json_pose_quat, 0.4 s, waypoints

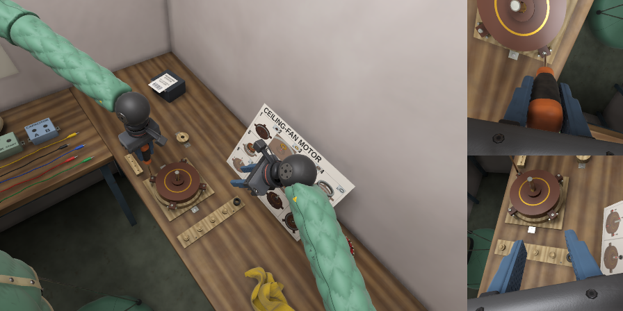R 691 49 1102, -22 62 -76, 94 35 1, 46. L 516 315 1034, 0 0 -100, -99 -14 0, 29. Base. Camera 370 -218 1801, 41 40 -82, 79 -60 10
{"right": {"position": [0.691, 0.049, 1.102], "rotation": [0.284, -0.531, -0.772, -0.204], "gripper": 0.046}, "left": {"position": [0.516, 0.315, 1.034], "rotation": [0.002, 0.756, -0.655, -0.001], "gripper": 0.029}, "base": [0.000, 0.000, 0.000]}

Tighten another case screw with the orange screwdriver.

{"right": {"position": [0.690, 0.049, 1.102], "rotation": [0.284, -0.532, -0.771, -0.204]}, "left": {"position": [0.517, 0.317, 1.034], "rotation": [0.002, 0.963, -0.271, -0.001], "gripper": 0.019}}
